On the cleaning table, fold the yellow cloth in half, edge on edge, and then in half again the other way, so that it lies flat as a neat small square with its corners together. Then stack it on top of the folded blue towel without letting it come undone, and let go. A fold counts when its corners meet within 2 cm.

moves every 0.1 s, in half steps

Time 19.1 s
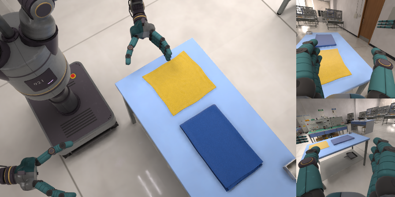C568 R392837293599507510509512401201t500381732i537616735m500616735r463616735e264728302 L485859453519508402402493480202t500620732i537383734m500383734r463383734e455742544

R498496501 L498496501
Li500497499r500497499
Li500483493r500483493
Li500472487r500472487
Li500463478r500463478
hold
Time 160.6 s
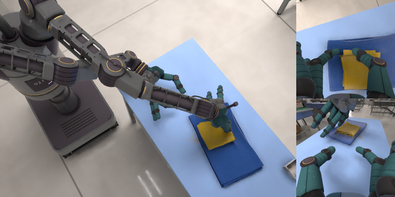C568 R521885401576531443440500420081t500444732i537664706m500553735r463664706e392783395 L591886370549585517527503404048t500540731i537338708m500464734r463342712e446778390

L501522495502504499500t500501500r500494494
L498518497r500494494
L497516499499502498500r500494494
L496516500r500493494
L495510503
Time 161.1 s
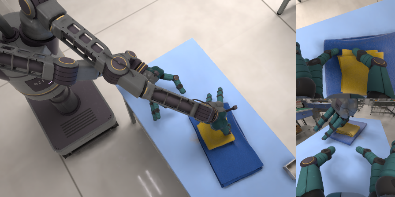C568 R521885401576531443440500420081t500444732i537664706m500553735r463664706e392783395 L592892369550585517526504404051t500541731i537336706m500461734r463340710e449784396

L495500503t500501501r500494494
Lr500498498
Lr500498498
Lr500495495
L494496501t500499500r500497497
L496498500t500495499i500504503m500507499r500499499
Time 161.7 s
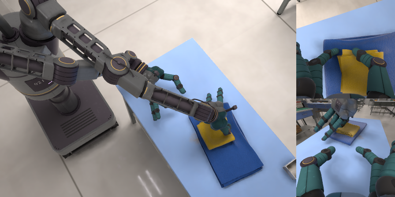C568 R521885401576531443440500420081t500444732i537664706m500553735r463664707e392783395 L592893369550585516526503403051t500540732i537336706m500461734r463339710e449784396

L496498498t500498500i500499500m500501500r500497497
L495498499t500498500i500499499m500504500
L495496499t500497501m500503501
L496496498t500497501
L495496499t500497501m500504501
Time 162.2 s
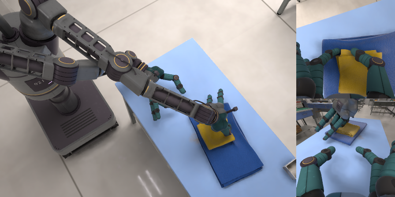C568 R521885401576531443440500420081t500444732i537664706m500553735r463664706e392783395 L593893367550585517526504404040t500534731i537336706m500466735r463341711e453787402

Lt500497500m500505500
L491494500t500496500m500506499e518514531
Lt500496500m500506499e517512530
Lt500494498i500503503m500512496r500497497
L490496506t500484494i500508507m500526490r500501501
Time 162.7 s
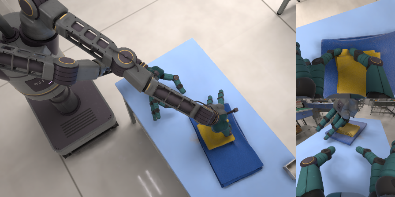C568 R521885401576531443440500420081t500444732i537664706m500553735r463664707e392783395 L593893366550585516526503403026t500528731i537336707m500474734r463341711e456788407

Lt500477491i500510508m500535485r500506505
L489494509t500482494i500510508m500523491r500510507
Lt500490497i500510508m500510497r500511508
Lt500495499i500510507m500504500r500510507
Lt500496500i500511507m500502501r500511507
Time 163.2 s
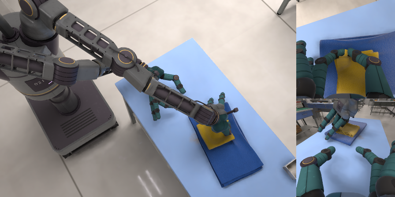C568 R521885401576531443440500420081t500444732i537664706m500553735r463664707e392783395 L593893366550585516526503403002t500520729i537352719m500489729r463354721e456788407

Lt500498501i500511507m500499502r500511507
Li500511506m500499501r500509505
Li500511506m500499501r500507504
Lt500499500i500510505m500498501
Lt500492497i500502501m500509497r500500499
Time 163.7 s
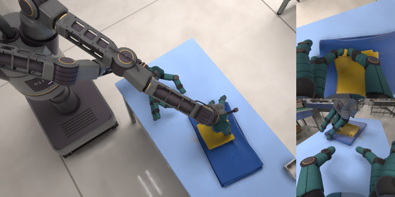C568 R521885401576531443440500420081t500444732i537664706m500553735r463664707e392783395 L593893366550585516526503403004t500520730i537368729m500487731r463367729e456788407

Lt500484493i500498499m500522490r500498498
Lt500478490i500499500m500531484r500500499
Lt500478490i500503502r500505502
Li500506503r500507504
Lr500507503
